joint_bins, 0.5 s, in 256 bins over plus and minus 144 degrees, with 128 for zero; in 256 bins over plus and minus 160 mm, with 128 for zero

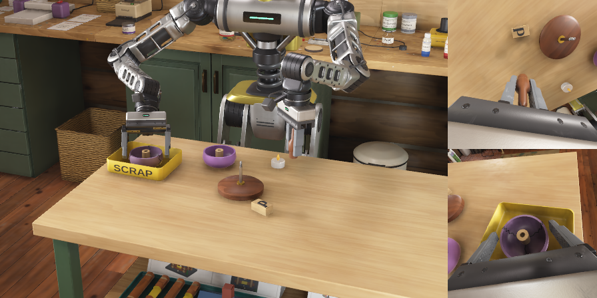R joints 23 54 -42 112 -149 46 32, 515 -222 43, 72 25 -64, 33 -94 0, 106. L joints 70 18 -43 56 -131 110 151, 586 207 142, 0 0 -100, -78 -62 0, 25. Torso joints 435. Camera 2099 496 815, -87 -27 -40, -30 96 0

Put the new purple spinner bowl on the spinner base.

131 129 128 137 134 133 125 245 128 128 128 128 128 128 128 43 128
